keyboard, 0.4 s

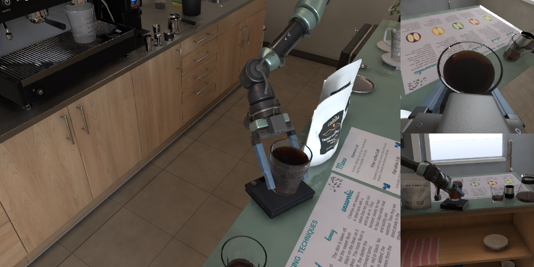R 190 534 522, 27 64 -72, -94 0 -35, 70. Camera 604, 0 62 79, 100 -1 0

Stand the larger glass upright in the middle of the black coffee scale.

> a1 f3 w1 x10
